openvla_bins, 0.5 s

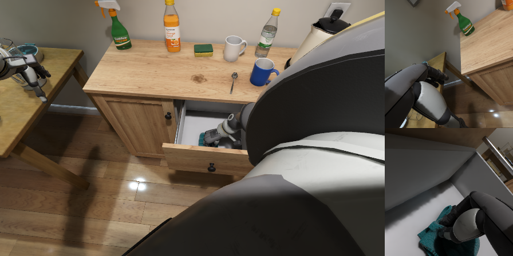R 85 91 837, 0 55 83, -99 11 -8, 1, tips 13 29 106, 19 42 105, 4 42 107, -11 38 102, -24 40 92. L -400 -113 473, -1 52 85, 37 80 -48, 81, tips 13 10 103, 18 -89 104, 3 -89 105, -11 -90 102, -24 -88 86. Camera 1351, 0 -55 -83

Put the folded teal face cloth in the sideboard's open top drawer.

140 120 123 129 141 119 0 128 129 128 128 127 127 128 127 127 128 128 128 128 128 128 128 128 128 128 128 128 255 128 128 128 128 128 128 128 128 128 128 128 128 128 128 128
